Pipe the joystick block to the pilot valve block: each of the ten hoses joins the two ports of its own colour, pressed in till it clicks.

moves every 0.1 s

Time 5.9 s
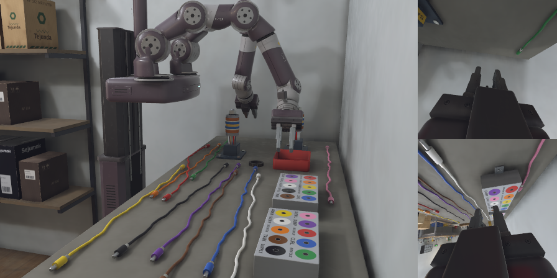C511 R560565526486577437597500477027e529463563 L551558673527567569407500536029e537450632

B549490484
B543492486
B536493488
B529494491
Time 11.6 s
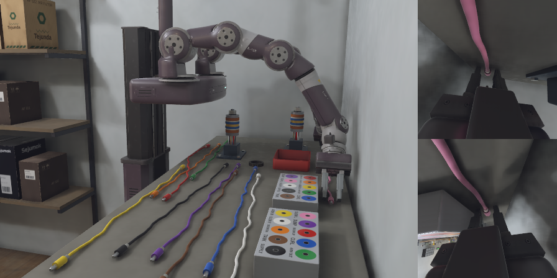C511 R585593495483577439596499473027e552493539 L631591658531567568409500542029e578493627

hold
R499501500 L499501501
R499500500500500500473 L500501501500500500470
hold
L501500501
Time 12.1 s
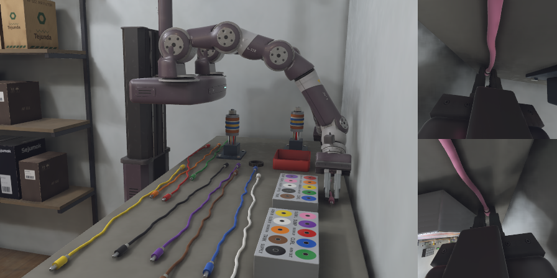C511 R585593495483577438596499473013e552493539 L631591658531566568409500542013e578494627

hold
hold
hold
R498493500 L498493501
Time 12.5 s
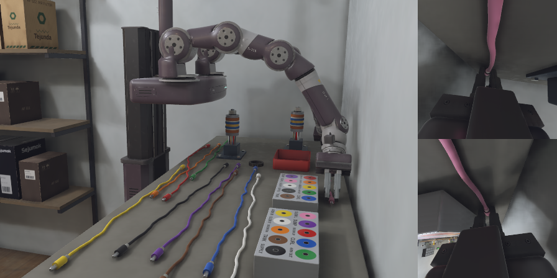C511 R585593495483577438596499473013e552493539 L631591659531567568409500542013e578493627

R497484501 L497485501499499500500
R495472503501501500500 L494473500
R492464505502502500500 L490464500498499501500
R491455506503502500500 L488455499497498501500
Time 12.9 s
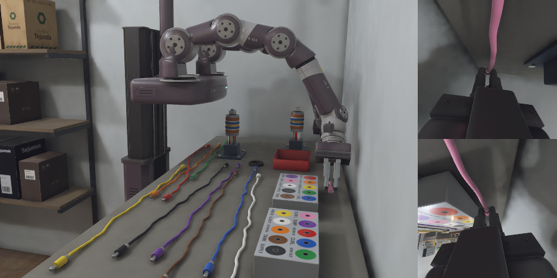C511 R584583497483578440596499472013e552482539 L630582658531568566409501542013e578482627

R490450507503503499500 L486450499497497501500
R489447507504504499500 L486447499497496502500
R488446507504504499500 L485447499496496502500
R488446507505504499500 L484447498495495502500
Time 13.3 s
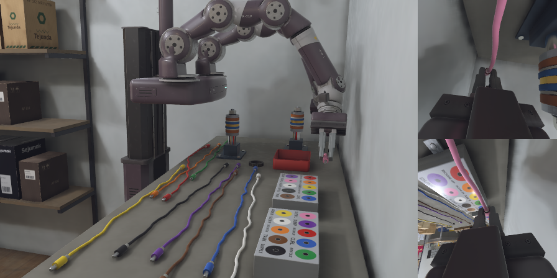C511 R580562499482581444595499468013e547460540 L624561658527572564407502538013e573459628

R487447508506505499500 L482448497494495502500
R485450508508507498500 L479450493491493503500
R483454507510509497500 L476455488488491503500
R483462506512511495500 L474463483486489504500
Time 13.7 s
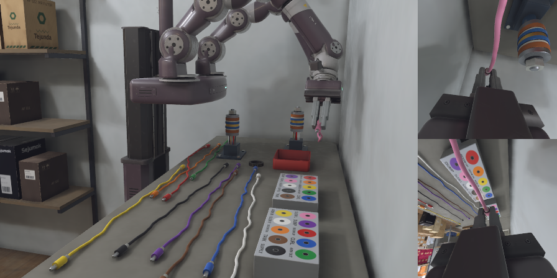C511 R575541502481587455591499460013e537441539 L616541655520580556404503529013e563439631

R484472504512512494500 L473472479485489504500
R486481502512513493500 L475482477485489503500
R487488501512513493500 L477489477485488502500
R489493500512513492500 L478494476484488502500
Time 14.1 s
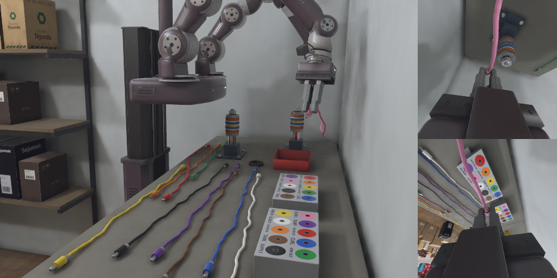C511 R569532503483595474583499444013e528431535 L606532646509591541401504512013e555429632

R491496500511512491500 L479496474484488502500
R493497499511512491500 L482497471484488502500
R496497497511513491500 L484498469484488501500
R500497495510513490500 L488498467484489500500
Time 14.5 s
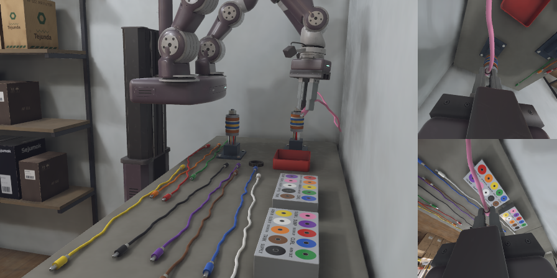C511 R566531503492599492571500429013e522428530 L599531634502598521400503494013e550425633

R503497493510512489500 L491498465484489500500
R505497492509512489500 L493498463484489500500
R508497492509512488500 L495497462483489499500
R510496492509512487500 L496496462483489499500
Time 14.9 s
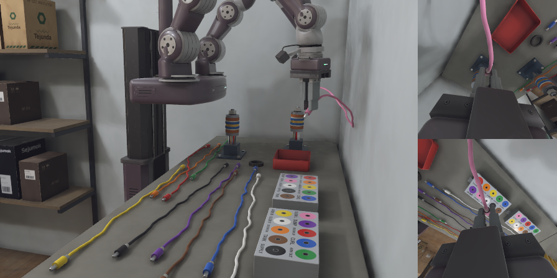C511 R568531499508600506557500418013e519428525 L596531619501600499403501478013e548423632

R511496491509511487500 L498496461484489498500
R512495490508511487500 L499497460484489498500
R513496489508511487500 L500496460484490498500
R514495489508511486500 L501496460484490498500
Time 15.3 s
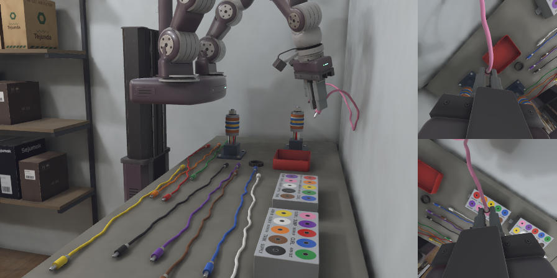C511 R573529495527595515542502409013e516429520 L596530603505598478407497463013e547423630

R515495489508510485500 L503495460484490497500
R516495489508510485500 L504495460484491497500
R516494488508509486500 L504495461484491497500
R514494489507508487500 L504496465486492497500e502504491
